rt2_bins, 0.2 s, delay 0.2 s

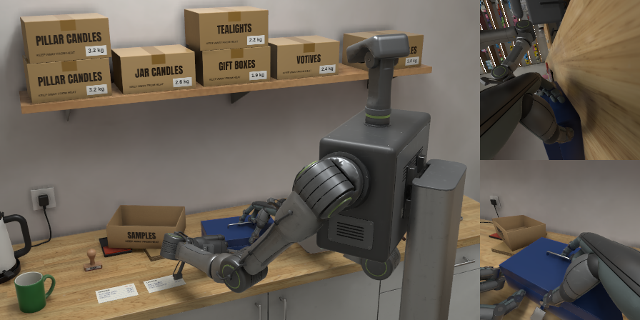R 578 -238 91, 46 33 -82, 78 -59 20, 62, tips 19 1 149, 18 107 149, 8 54 75, -12 51 67, -26 50 60. L 624 -122 35, 32 -81 -49, 93 37 0, 64, tips 18 -12 148, 28 -87 149, 9 -101 149, -12 -48 74, -25 -47 67. Camera -350 1379 1029, 48 -81 -34, -86 -50 -1

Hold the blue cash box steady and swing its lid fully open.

0 130 126 137 142 140 129 150 128 128 128 128 128 128 128 128 128 128 128 128 128 128 128 128 128 128 128 128 128 147 128 128 128 128 128 128 128 128 128 128 128 128 128 127 128
